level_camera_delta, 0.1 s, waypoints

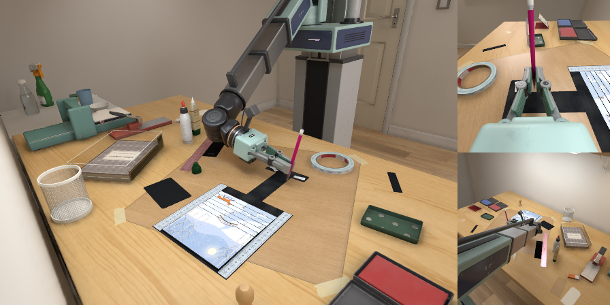R 118 330 590, 73 23 -64, -66 1 -75, 6. Camera 382, -2 44 90, 100 5 0

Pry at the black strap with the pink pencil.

R500500501500500500494
